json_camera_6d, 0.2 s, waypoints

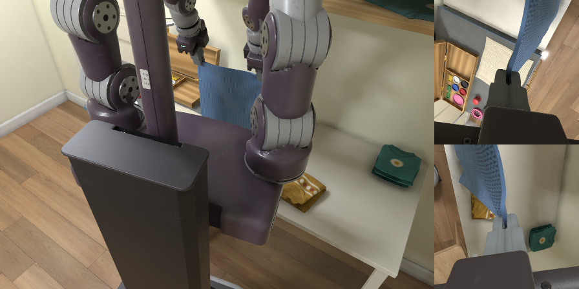R 132 -196 936, 16 45 88, 40 -84 36, 3. L -56 -261 1003, 16 45 88, -40 84 -36, 4. Base. Camera 1751, 0 -73 -68
{"right": {"position": [0.132, -0.196, 0.936], "rotation": [-0.903, -0.292, 0.316, 0.399, -0.842, 0.364], "gripper": 0.003}, "left": {"position": [-0.056, -0.261, 1.003], "rotation": [0.903, 0.295, -0.313, -0.400, 0.843, -0.360], "gripper": 0.004}, "base": [0.000, 0.000, 0.000]}

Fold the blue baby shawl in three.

{"right": {"position": [0.135, -0.187, 0.950], "rotation": [-0.904, -0.289, 0.314, 0.397, -0.840, 0.371], "gripper": 0.000}, "left": {"position": [-0.055, -0.253, 1.017], "rotation": [0.903, 0.294, -0.313, -0.401, 0.839, -0.368], "gripper": 0.007}, "base": [0.000, 0.000, 0.000]}
